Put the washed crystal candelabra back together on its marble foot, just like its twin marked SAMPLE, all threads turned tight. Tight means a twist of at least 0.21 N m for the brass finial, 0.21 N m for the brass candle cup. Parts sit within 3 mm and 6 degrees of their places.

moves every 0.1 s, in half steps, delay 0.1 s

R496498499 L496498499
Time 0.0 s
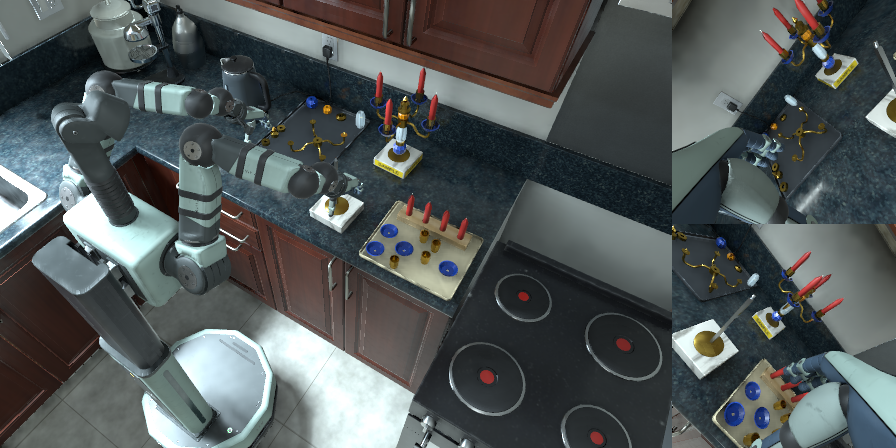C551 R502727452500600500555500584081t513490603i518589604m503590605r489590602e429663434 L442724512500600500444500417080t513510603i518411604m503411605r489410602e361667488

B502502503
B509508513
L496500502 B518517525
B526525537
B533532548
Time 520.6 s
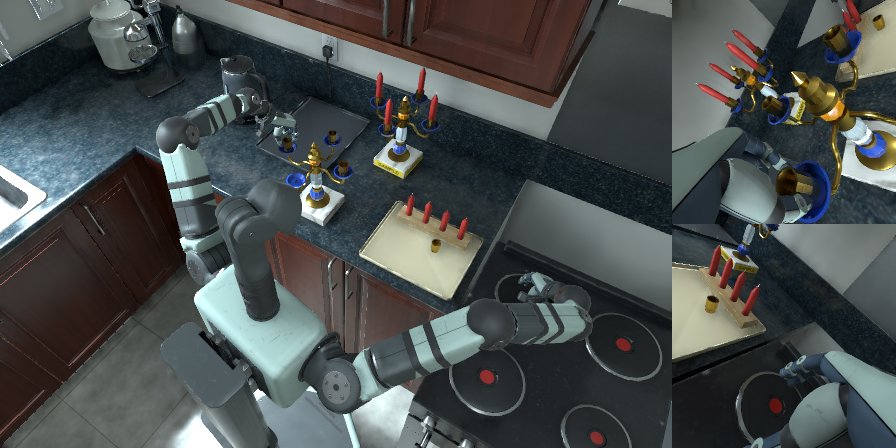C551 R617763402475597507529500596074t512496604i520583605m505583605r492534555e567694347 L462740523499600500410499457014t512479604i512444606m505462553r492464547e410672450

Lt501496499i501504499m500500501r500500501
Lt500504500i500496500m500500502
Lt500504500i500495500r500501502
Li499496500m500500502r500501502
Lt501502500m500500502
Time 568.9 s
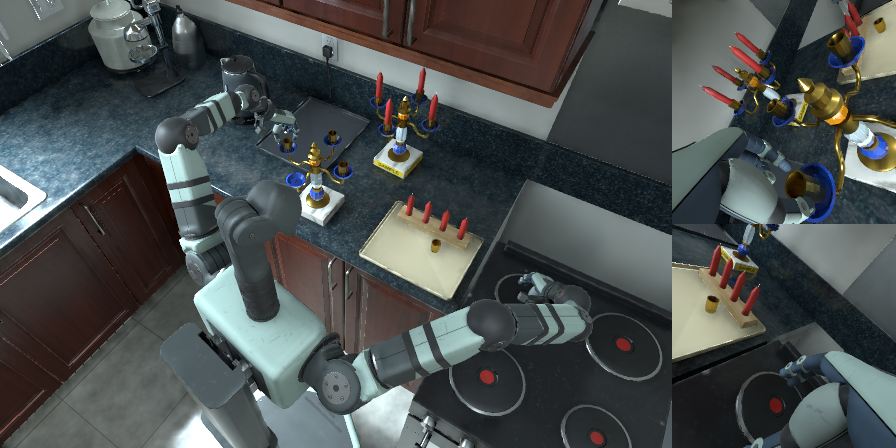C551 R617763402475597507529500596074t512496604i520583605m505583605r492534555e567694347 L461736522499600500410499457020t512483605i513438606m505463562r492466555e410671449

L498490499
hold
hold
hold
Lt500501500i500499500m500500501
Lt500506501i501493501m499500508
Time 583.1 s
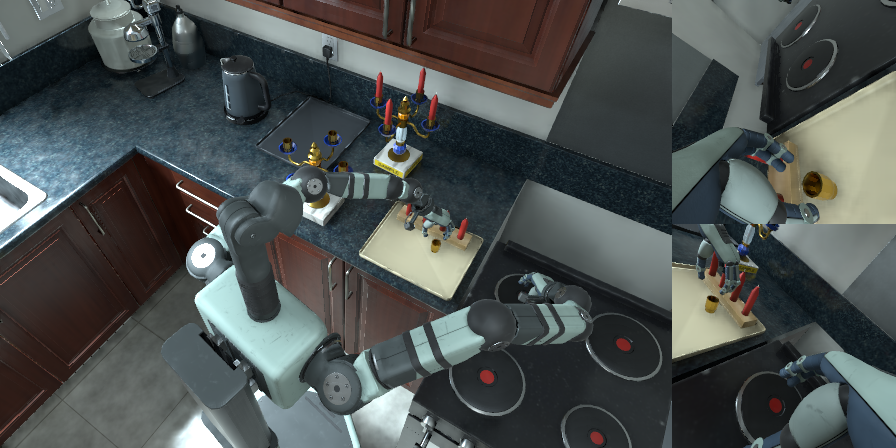C551 R617763402475597507529500596074t512496604i520583605m505583605r492534555e567693347 L572780463500600500400500507044t513489605i520433606m506432605r492466555e481709450

hold
L493498502
hold
hold
hold
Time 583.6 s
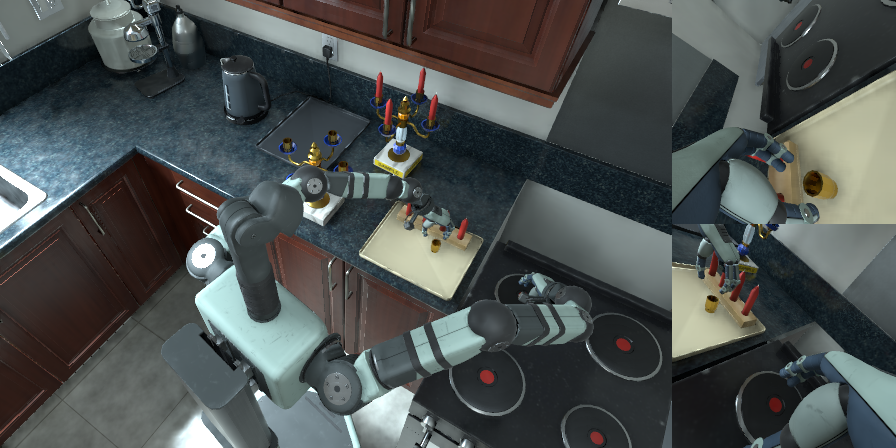C551 R617764402475597507529500596074t512496604i520583605m505583605r492534555e567693347 L572780463500600500400500507044t513489605i520433606m506432605r492466555e481709450

hold
Lt500501500i499497500m499503499
Lt500507501i497491501m499514493
Lt500515500i496484500m499527478
Lt500518499i495483498m500527464
Lt500514498i495488497m501516470
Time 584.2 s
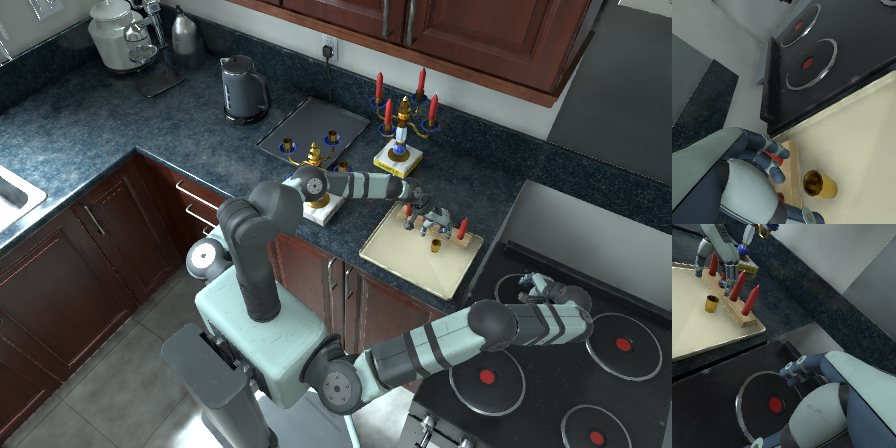C551 R617764402475597507529500596074t512496604i520583605m505583605r492534555e567693347 L572780463500600500400500507050t513500605i517420606m503454590r492466555e481709450

Lm501505481
Lm500501492
Lm500500496
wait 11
L497500500t500498501i500509502
L498502499t500494501i500512502
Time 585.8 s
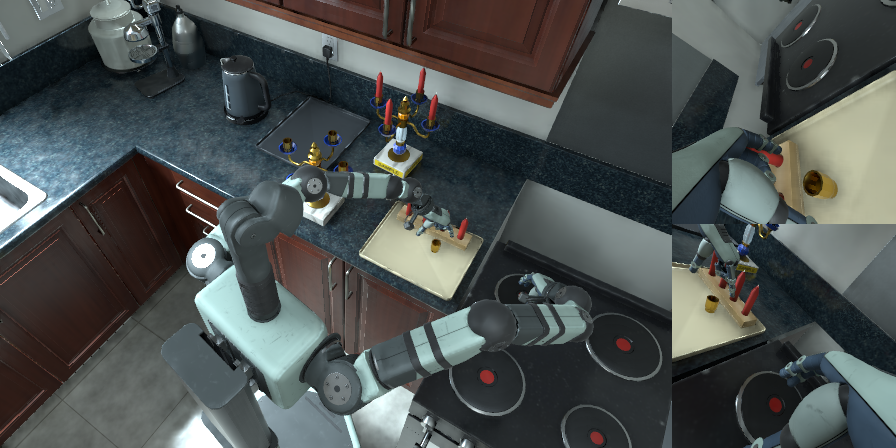C551 R617764402475597507529500596074t512496604i520583605m505583605r492534555e567693347 L572780463500600500400500507060t512510603i513411604m505464563r492466555e481709450

L501508498t500491501i500514501
L501510498t500489501i500512500
L501510498t500491500i500510500
L501510498t500494499i500505500
L501510498t500495499i500503500
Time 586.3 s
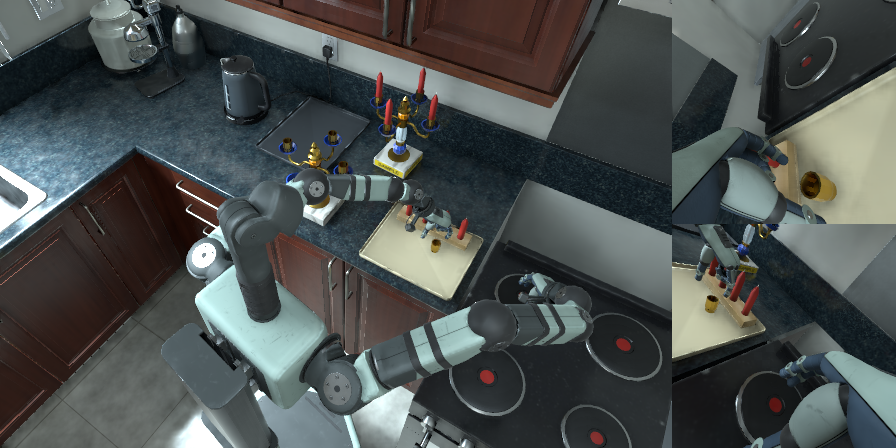C551 R617764402475597507529500596074t512496604i520583605m505583605r492534555e567693347 L573782463500600500400500507038t513498606i513430605m505464563r492466555e482711449

L501512498t500493500
L501512498t500499500i500502500
L500514500t500496500i500507500m500500498r500500499
L498520499t500500499i500501500m500500499r500500501
L498524499t500497500r500500501
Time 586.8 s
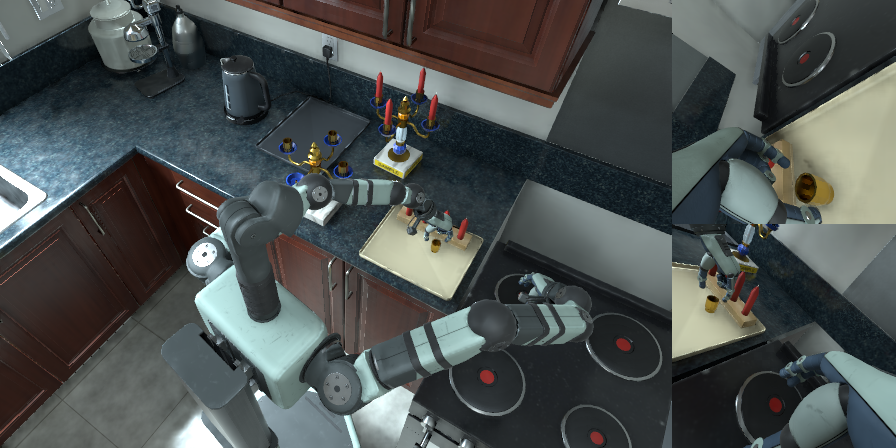C551 R617764402475597507529500596074t512496604i520583605m505583605r492534555e567693347 L574786463500600500400500507030t513492605i513435605m505464562r492466555e484715448

L497526500t500497500i500497500m500500501
L496526499
L496520499
L496512499
L496504499
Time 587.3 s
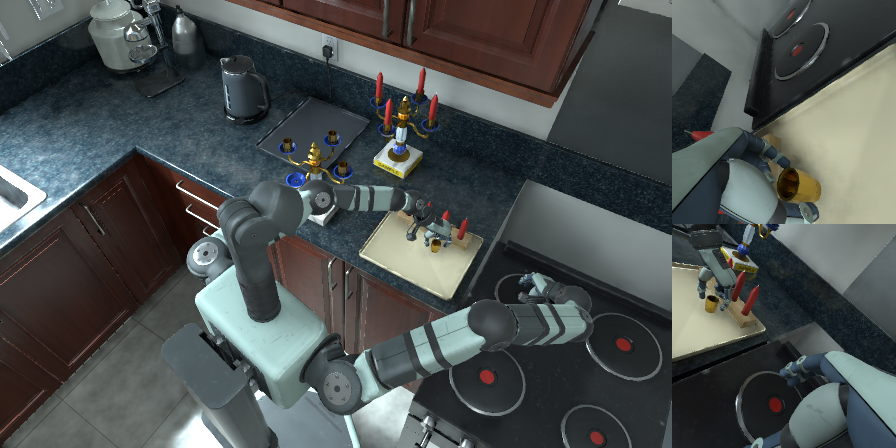C551 R617764402475597507529500596074t512496604i520583605m505583605r492534555e567693347 L575793463500600500400500507027t513488605i513434605m505464562r492466556e485720448

hold
hold
hold
hold
R494480501 L494496501t500496500i500503500
R495462503 Lt500495500i500505500
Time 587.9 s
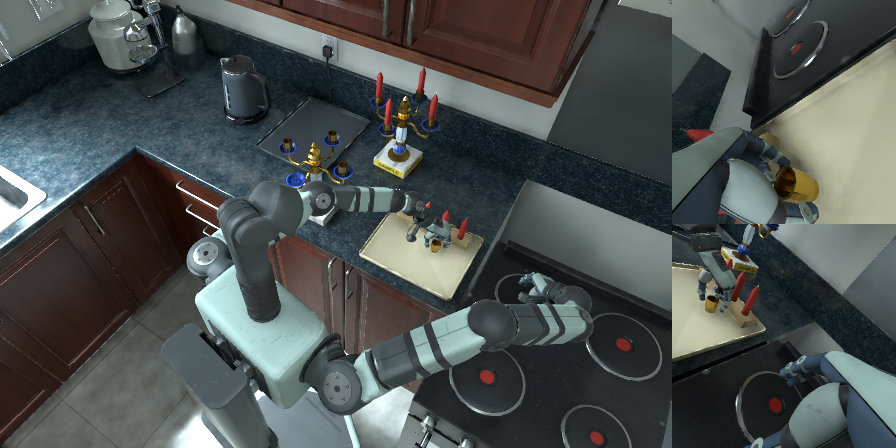C551 R617763402475597507529500596074t512496604i520583605m505583605r492534555e567693347 L575793463500600500400500507026t513488605i513434605m505464562r492466556e485721448

R493452505 Lt500495500
R492458504 L493496499t500495500i500505500
R493472502 Lt500496500i500505500
R496488499 Lt500496500i500505500
Lt500495500i500505500
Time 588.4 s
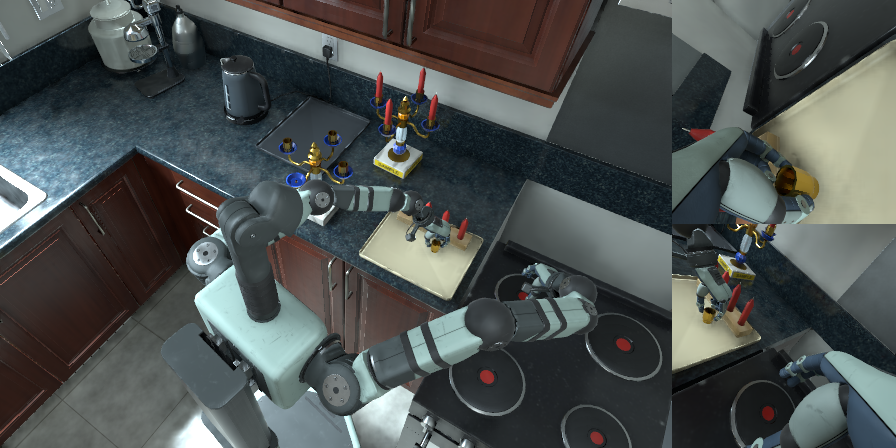C551 R617754403475597507529500596074t512496604i520583605m505583605r492534555e565690345 L574793463500600500400500507015t513481605i513441606m505464562r492466556e485720448

Lt500499500i500501500
Lt500495499i500505499m500500499r500500499
Lt500490497i501509497m500500497r500500497
Lt500488497i501511497
Lm500500497r500500497
L496490499t501488497i501511497m500500497r500500498
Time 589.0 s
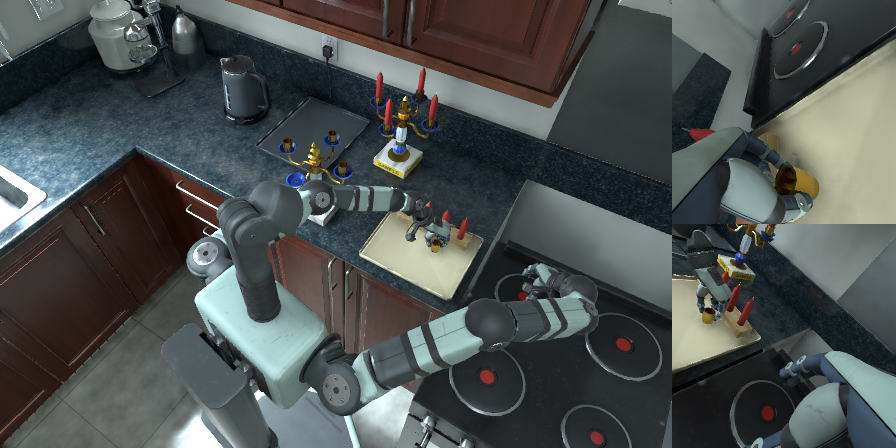C551 R617754403475597507529500596074t512496604i520583605m505583605r492534555e565690345 L575793463500600500400500507013t513479604i513443605m505464560r492466554e485720448

L496478499r500500498
L490460497500498500500m500500497r500500498
L479446491e485462511
L462430480500498500500m500500498r500500498
L447422470500498500500m500500498r500499498
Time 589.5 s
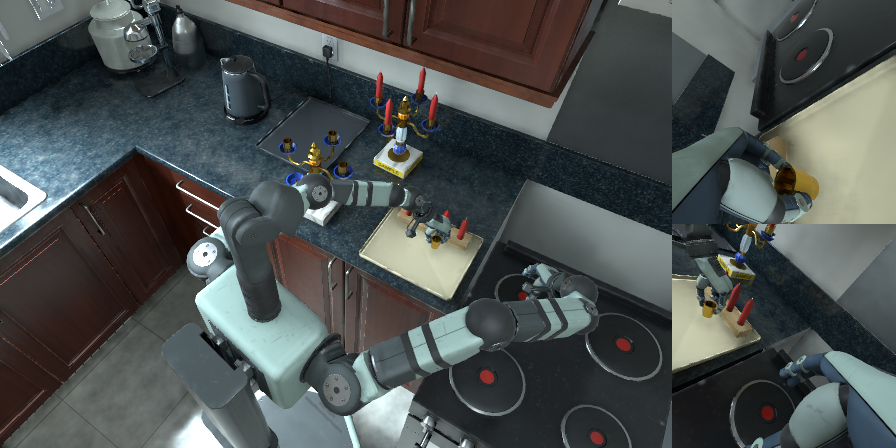C551 R617754403475597507529500596074t512496604i520583605m505583605r492534555e565690345 L573786462500600500400500507013t512479604i512443605m505464556r492466550e482714449

L437416466500496500500
L438418465500496500500
L438418465500496500500m500499499r500499499
L440418466
L438416465499496502500
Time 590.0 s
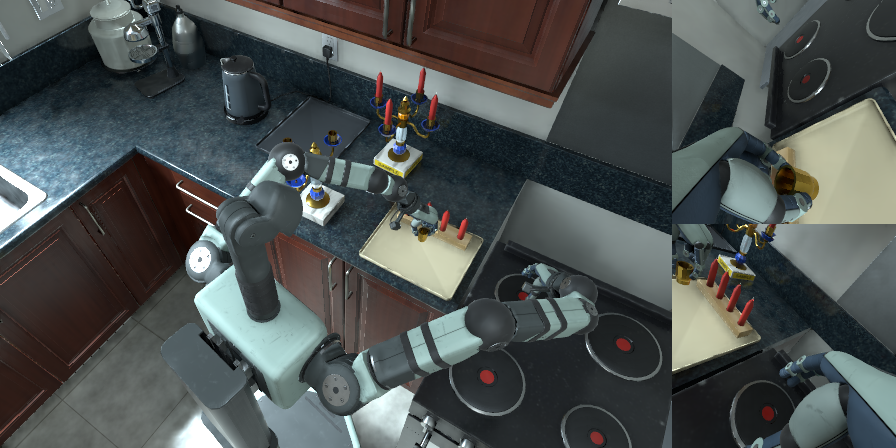C551 R617754403475597507529500596074t512496604i520583605m505583605r492534555e565690345 L559765454500600501400500503013t512479604i512443605m505463554r492465548e467691453

L438418465499496502500
L438416465
L438418465499496502500e439458489
L438418465e439462486
L440418466500496500500
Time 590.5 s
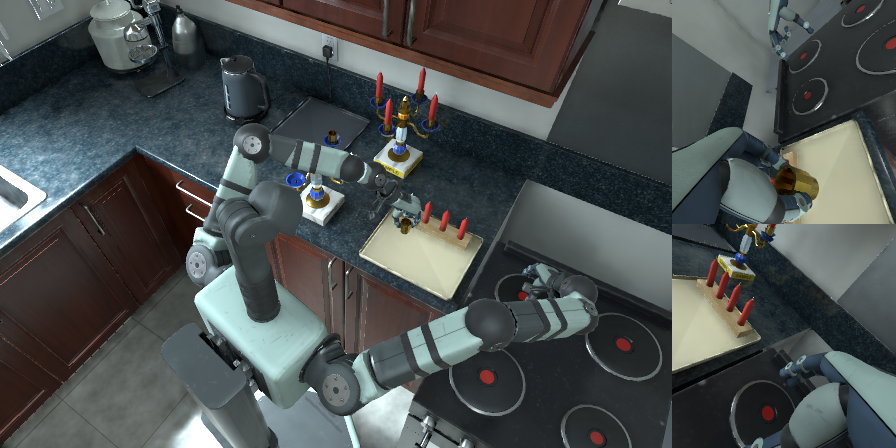C551 R617754403475597507529500596074t512496604i520583605m505583605r492534555e565690345 L543744445500600500400500500013t512479604i512443605m505463553r492464548e450675450

L444424467
L452434471500498500500
L464452481499498502500
L476470488499498502500
L488486495
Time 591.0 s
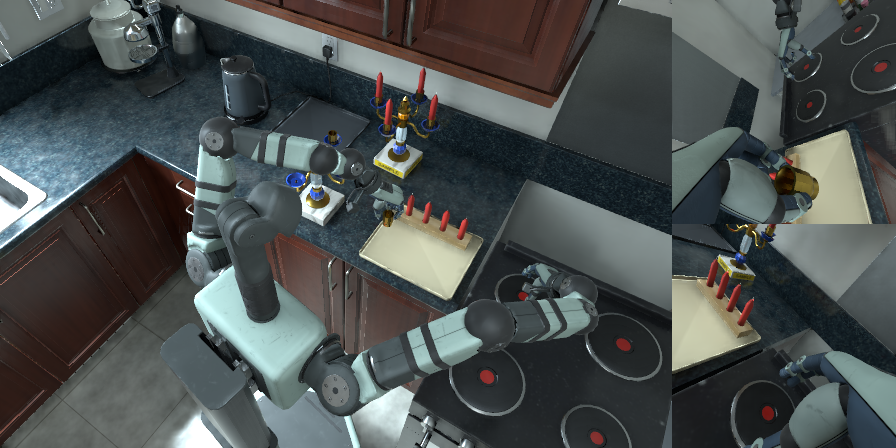C551 R617754402475597507529500596074t512496604i520583605m505583605r492534555e565690345 L530726437500600500400500498013t512479604i512443605m505463553r492464548e435667445

hold
L497498500
hold
B500501501
B502505509
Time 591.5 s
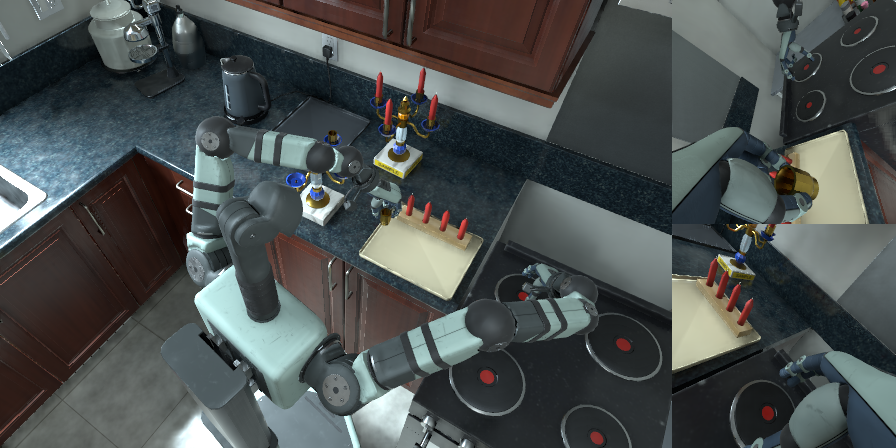C551 R617754403475597507529500596074t512496604i520583605m505583605r492534555e565690345 L529724436499600500400499497013t512479604i512443605m505463553r492464548e434667444

B506514523
B509524539
B512532553
B514538564
R491496503 B515542570
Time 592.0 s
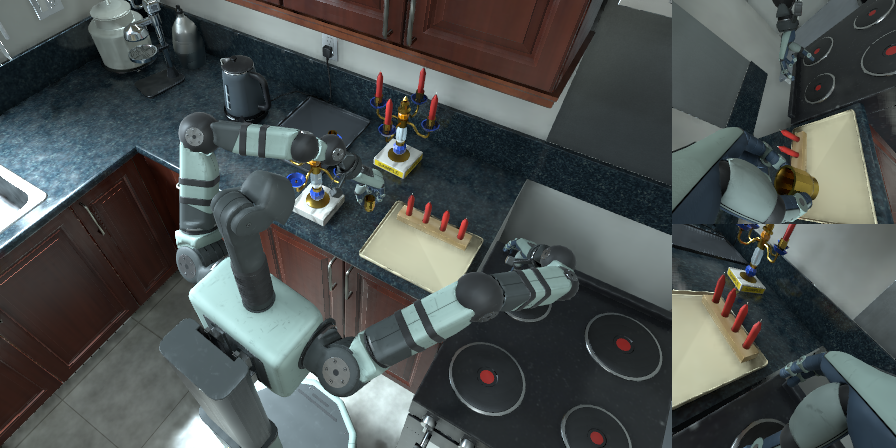C551 R607754428474597505519500598074t512496604i520583605m505583605r492534555e561690366 L516724452499600500401499487013t513479604i512443605m505463553r492464548e420667450

L496496493 B515543571
B514540566
B512536559
B510528547
B507519532
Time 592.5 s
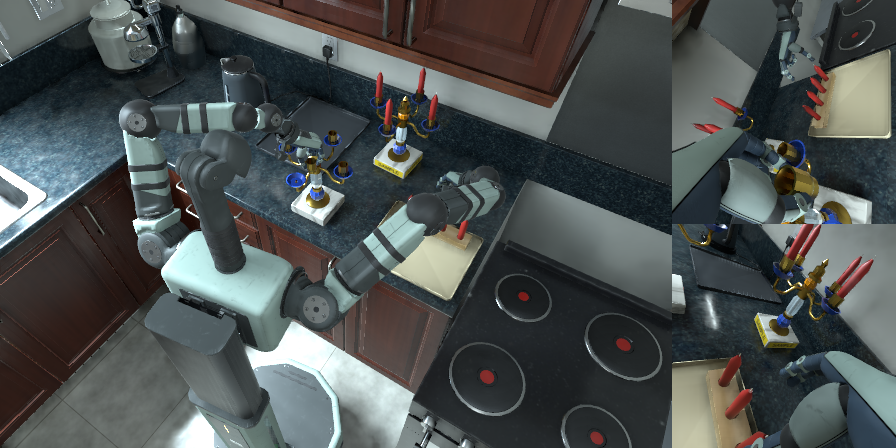C551 R572754483474597498494500600074t512496604i520583605m505583605r492534555e544690411 L478725485500600500407499463013t512479604i512443605m505463553r492464548e387667459

B504509516
hold
hold
hold
hold
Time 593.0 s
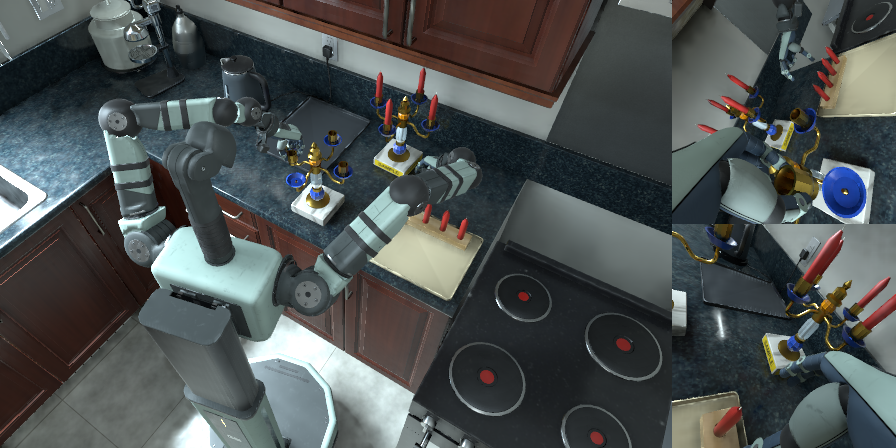C551 R563754495474597497488500599074t512496604i520583605m505583605r492534555e538690421 L469724490499600500409499458013t513479604i512443605m505463553r492464548e379667459

hold
hold
hold
hold
R498498496 L499518498
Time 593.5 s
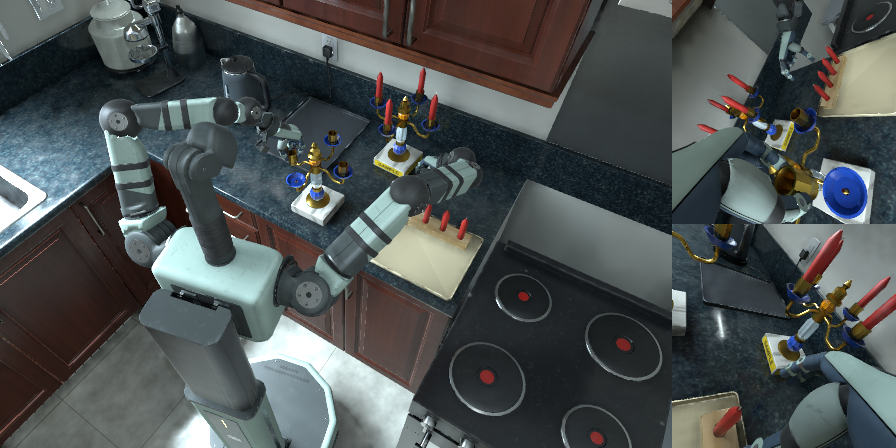C551 R562754495475597497488500599074t512496604i520583605m505583605r492534555e538690421 L468725491500600500409499457013t512479604i512443605m505463553r492464548e379667460

L496536500
L495546503500498500500
R496498500 L495542503
L496528500
hold
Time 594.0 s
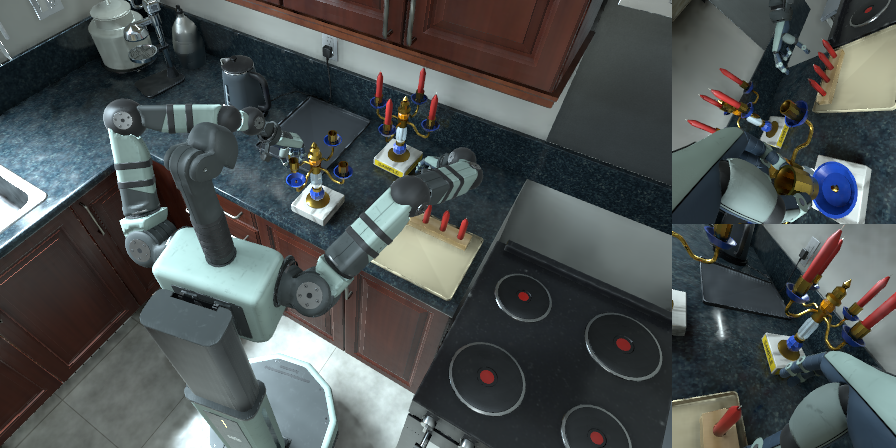C551 R562754495474597497488500599074t512496604i520583605m505583605r492534555e538690421 L468733491499600500410499457013t513479604i512443605m505463553r492464548e379669463

L498498496501500497500
hold
hold
L496500500500500500500
L496502497
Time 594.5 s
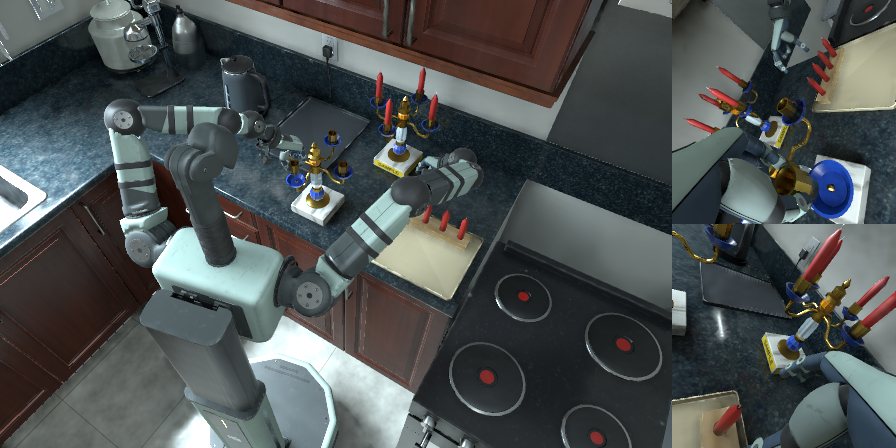C551 R563754495474597497488500599074t512496604i520583605m505583605r492534555e538690421 L468734491500600500410500457013t513479604i512443605m505463553r492464548e379669463

L499504494
L500506491
L498506492
L496506493
L496506493
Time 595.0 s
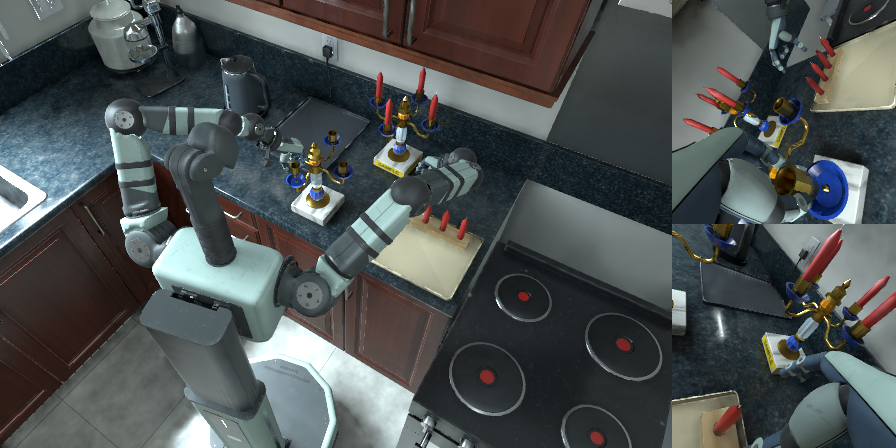C551 R563754495474597497488500599074t512496604i520583605m505583605r492534555e538690421 L469736490500600500410500457013t513479604i512443605m505463553r492464548e379669463

L498506492
L499506494
L499506494
L498506492
L497508495
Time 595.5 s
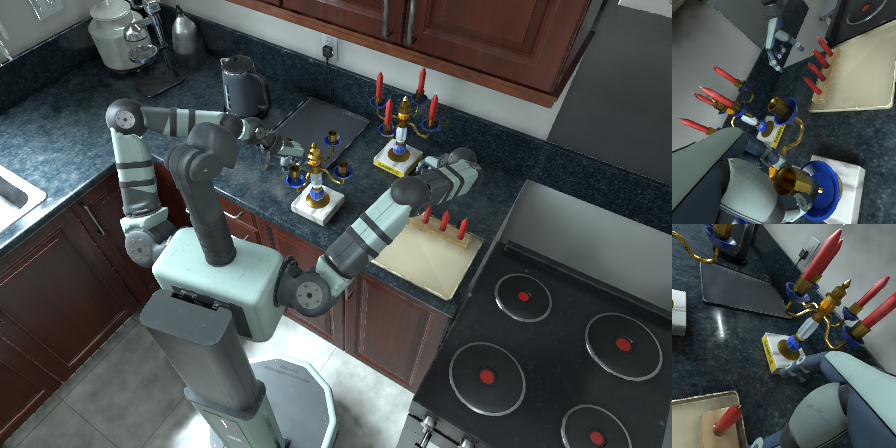C551 R563754495474597497488500599074t512496604i520583605m505583605r492534555e538690421 L469738489500600500410500457013t513479604i512443605m505463553r492464548e380669464

L496508497
L497510499
L497508499
L496508497
L496508497
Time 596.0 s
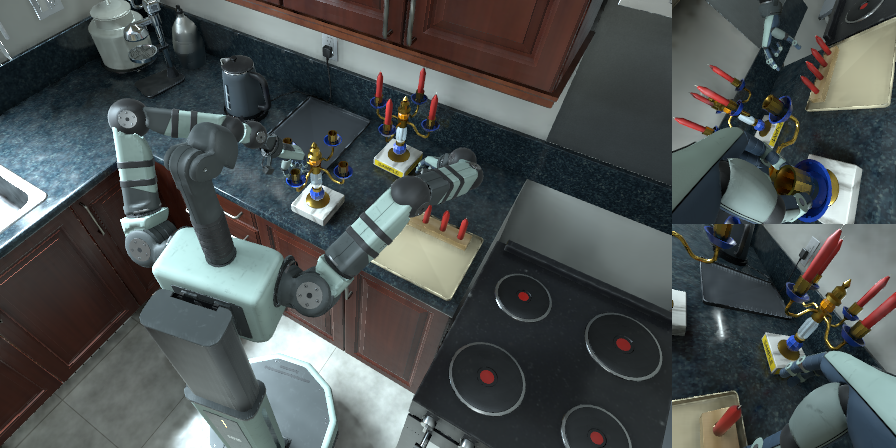C551 R563754495474597497488500599074t512496604i520583605m505583605r492534555e538690421 L469741488500600500410500457013t512479604i512443605m505463553r492464548e381670464

hold
L497498499
hold
hold
hold
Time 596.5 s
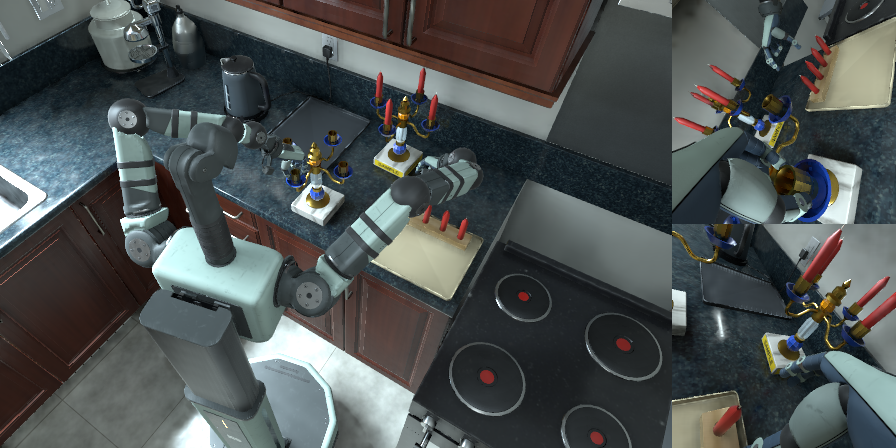C551 R563754495474597497488500599074t512496604i520583605m505583605r492534555e538690421 L469741488500600500410500457013t512479604i512443605m505463553r492464548e381670465

Lt500488497i502512497r500499499
hold
L496498497
L496496497
L496494497
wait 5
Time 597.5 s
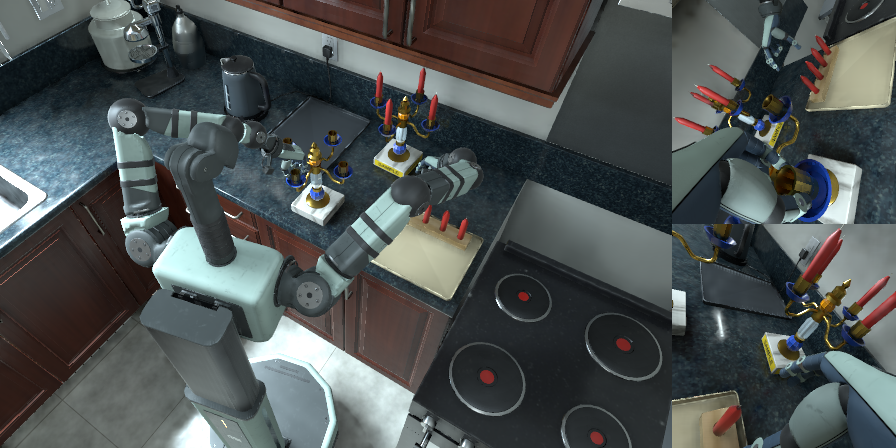C551 R563754495474597497488500599074t512496604i520583605m505583605r492534555e538690421 L469740488500600500410500457013t512479604i512443605m505463553r492463547e380670464

Lt501492498i501507498m500500501
Lt500502500i500498500r500500501
Lt500505500i500495500m500500502r500501502
Lt501504500m500500502
Li499498500m500500502r500501502
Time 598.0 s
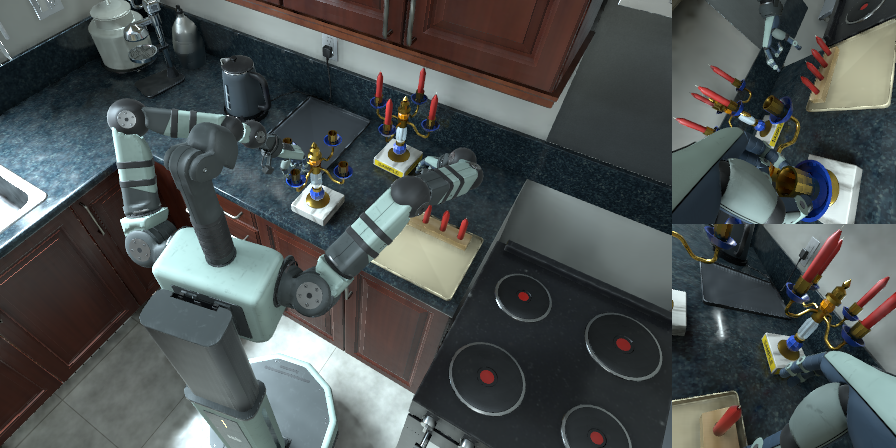C551 R563754495474597497488500599074t512496604i520583605m505583605r492534555e538690421 L469740488500600500410500457018t512482604i513440605m505463555r492464548e380670464

Lt502501500i499499500m500500502r500500502
hold
Lt501497500i500503500m500500502
Lt500492499i501508499r500500501
Lt500488498i502513498
Lt498489498i502512498
L497498499
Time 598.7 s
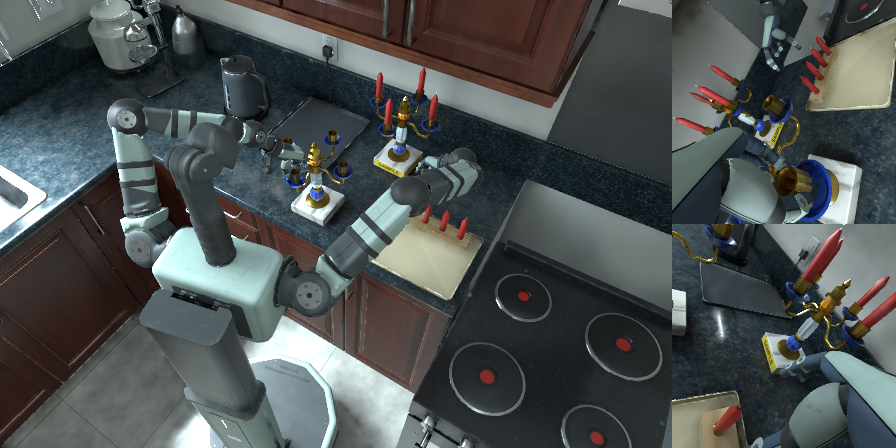C551 R563754495474597497488500599074t512496604i520583605m505583605r492534555e538690421 L469740488500600500410500457014t514479604i512442605m505463558r492464551e380670464

Lt497490498i502511498m500500501
Lt497489498i504511497
Lt496488498i505512497r500500501
Lt496487498i504512497
Lt497486498i503512497
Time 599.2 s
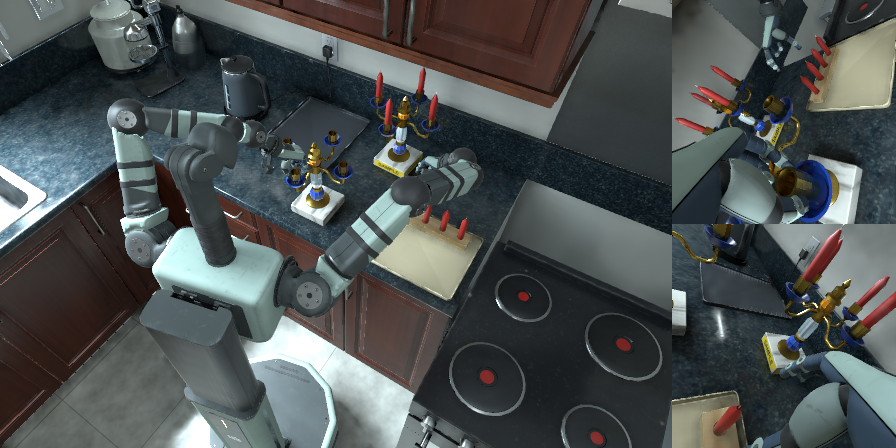C551 R563754495474597497488500599074t512496604i520583605m505583605r492534555e538690421 L469740488500600500410500457012t507479604i517444605m505463559r492464551e380670464

Lt499485498i502513497
hold
Lt497496500i503503500
Lt497499500i504500500
Lt496501500i505498500
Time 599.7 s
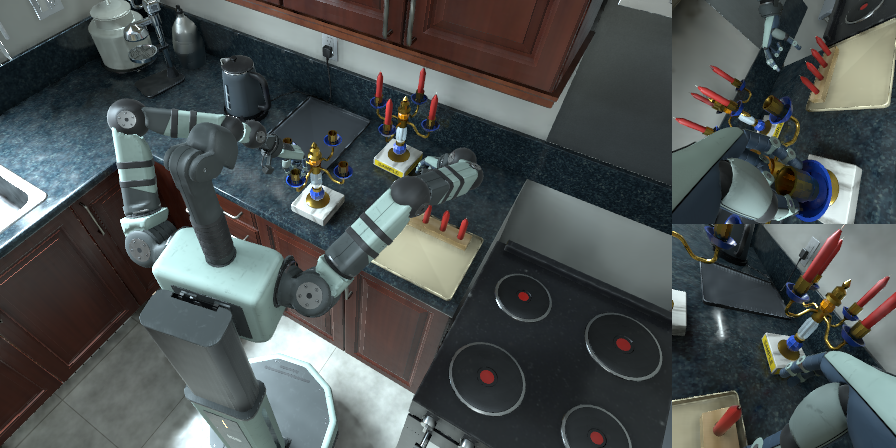C551 R563754495474597497488500599074t512496604i520583605m505583605r492534555e538690421 L469740488500600500410500457006t499474604i525448605m505463559r492464552e380670464

Lt499503500i501496500
Lt505507500i495493500
Lt513508500i488492500
Lt516507500i485494500
Lt512502500i489499500
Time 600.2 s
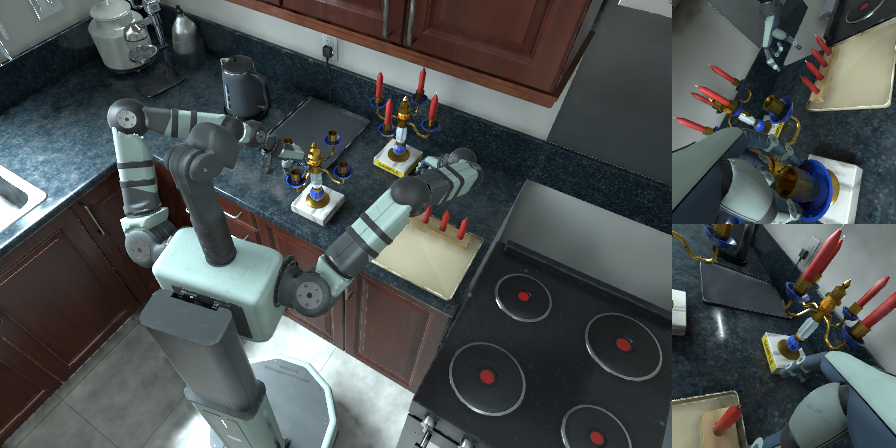C551 R563754495474597497488500599074t512496604i520583605m505583605r492534555e538690421 L469740488500600500410500457015t502479604i523441606m505463559r492464552e380670464

Lt506496499i495505499
Lt502489498i500511498
Lt501487498i502513498
Lt498489498
Lt497490498
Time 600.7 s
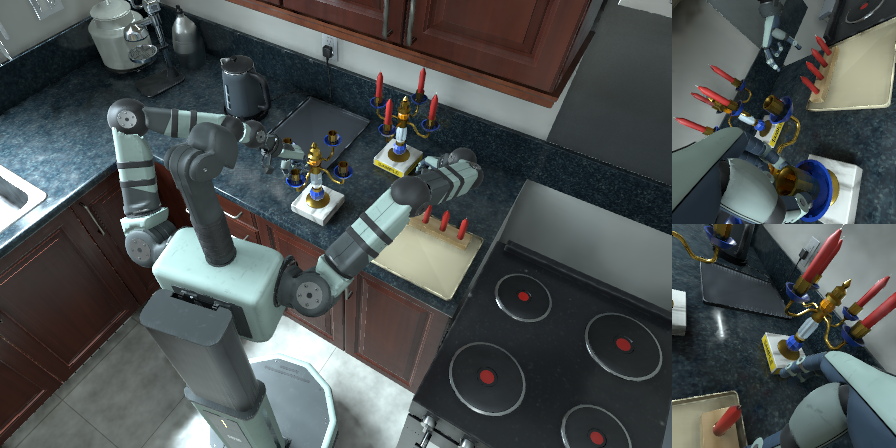C551 R563754495474597497488500599074t512496604i520583605m505583605r492534555e538690421 L469740488500600500410500457014t513479604i512442605m505463559r492464552e380670464

Lt496489498i503511497
Lt496488498i504512497
Lt496487498i505512497
Lt496486498i504513497
Lt497485498i503513497
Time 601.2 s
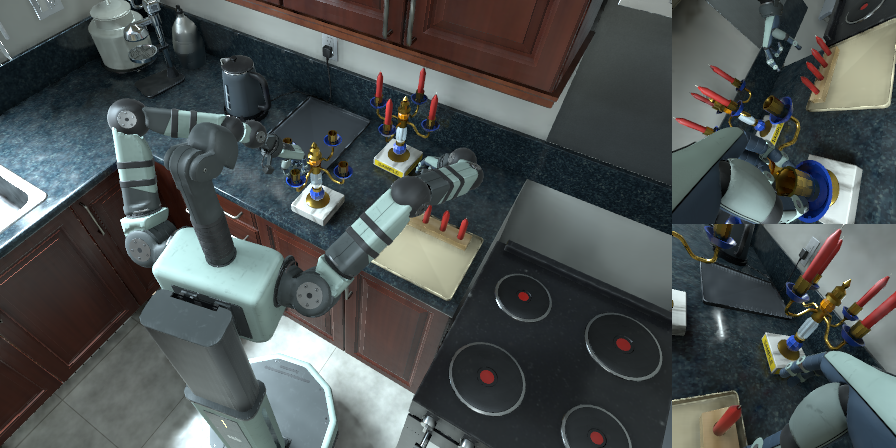C551 R563754495474597497488500599074t512496604i520583605m505583605r492534555e538690421 L469740488500600500410500457012t507478605i517444606m505463559r492464552e380670464

Li501513497
Lt501486498
Lt497498500i504501500
Lt495501500i505499500
Lt497502500i504497500
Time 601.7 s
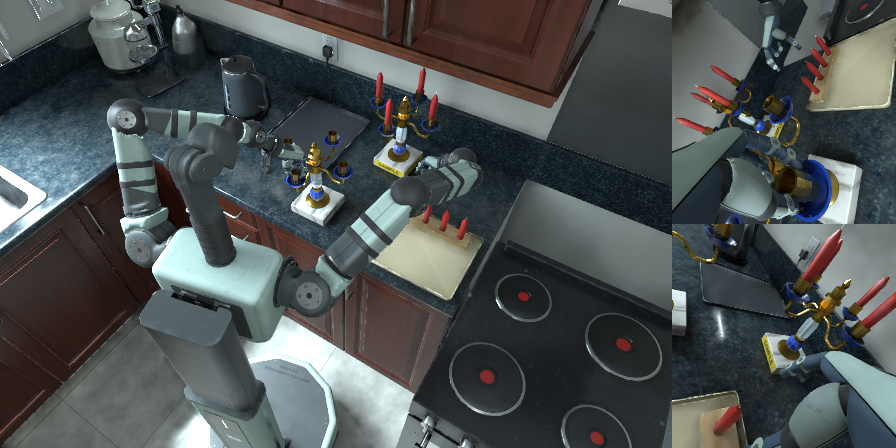C551 R563754495474597497488500599074t512496604i520583605m505583605r492534555e538690421 L469740488500600500410500457006t498474604i525448606m505463559r492464552e380670464

Lt502505500i498494500
Lt510507500i490492500
Lt515508500i485493500
Lt514504499i487497499
Lt509499499i493503499
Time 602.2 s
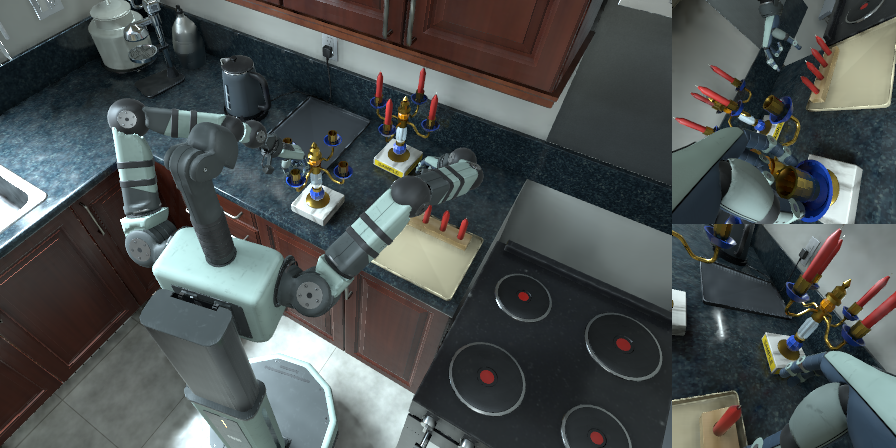C551 R563754495474597497488500599074t512496604i520583605m505583605r492534555e538690421 L469740488500600500410500457017t505481605i519440606m505463559r492464552e380670464

Lt504492499i499509499
Lt501488498i501512498
Lt498489498i502512498
hold
Lt497489498
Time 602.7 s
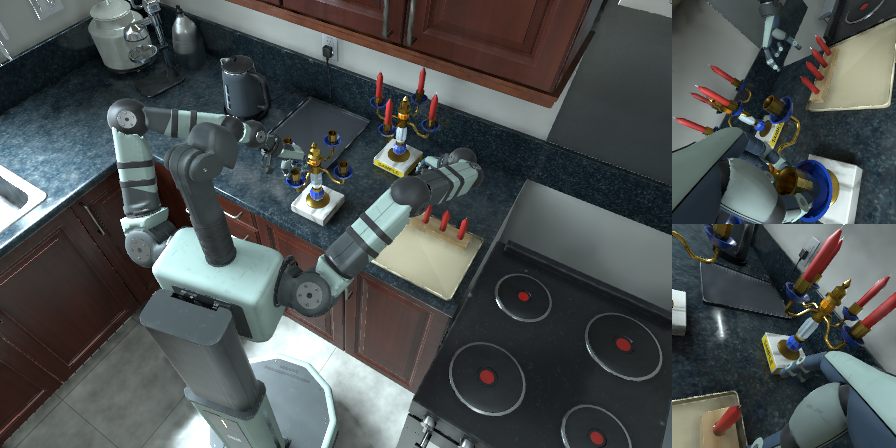C551 R563754495474597497488500599074t512496604i520583605m505583605r492534555e538690421 L469740488500600500410500457014t513479604i513443605m505463559r492464552e380670464

Lt496488498i503511497
Lt495487498i504512497
Lt495486498i505512497
Lt496485498i504513497
Lt498485498i503513497
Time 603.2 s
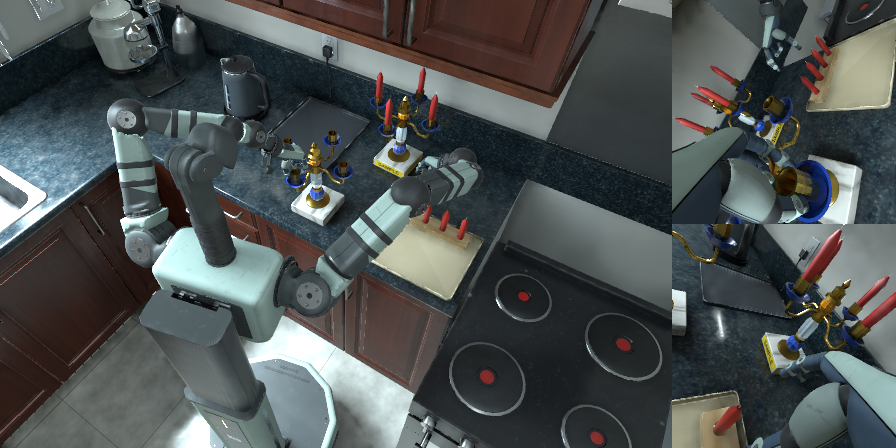C551 R563754495474597497488500599074t512496604i520583605m505583605r492534555e538690421 L469740488500600500410500457012t506478605i518444606m505463559r492464552e380670464

Lt500485498i501513497
Lt495496499i503503499
Lt495499500i504500500
Lt495501500i504498500
L497500499t500503500i500496500
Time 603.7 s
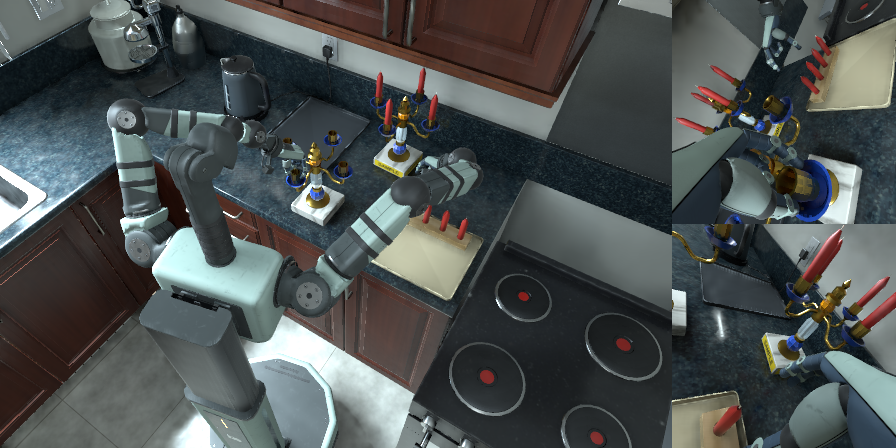C551 R563754495474597497488500599074t512496604i520583605m505583605r492534555e538690421 L469740488500600500410500457006t497475605i527448605m505463559r492464552e380670464

Lt507507500i493492500
Lt514508500i487492500
Lt515506500i485494500
Lt511501499i491500500
Lt505494499i496507499
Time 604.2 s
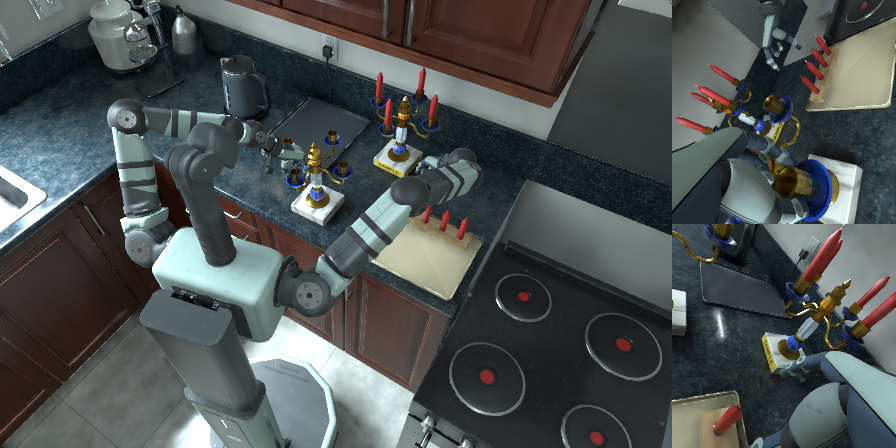C551 R563754495474597497488500599074t512496604i520583605m505583605r492534555e538690421 L469740488500600500410500457018t508482605i516439605m505463559r492464552e380670464

Lt502489498i501512498
Lt500488498i501512498
Lt498490498
Lt497490498i502511498
Lt496489498i503511497
Lt496488498i505512497
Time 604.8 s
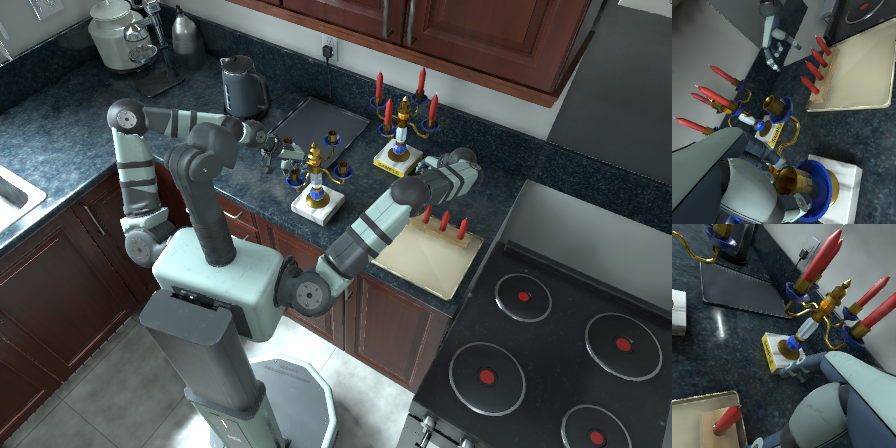C551 R563754495474597497488500599074t512496604i520583605m505583605r492534555e538690421 L469740488500600500410500457013t512479604i513443606m505463559r492464552e380670464

Lt495487498i505512497
Lt496486498i505512497
Lt498485498i503513497
Lt499485498i501513497
Li499512497
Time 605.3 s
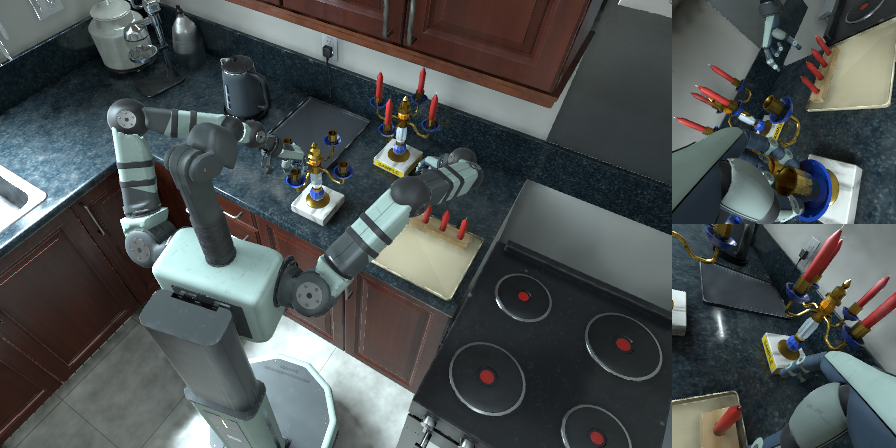C551 R563754495474597497488500599074t512496604i520583605m505583605r492534555e538690421 L469740488500600500410500457009t502476605i523446606m505463559r492464552e380670464

Lt496499500i503501500
Lt495501500i504498500
Lt497503500i502496500
Lt504505500i497493500
Lt511508500i489492500
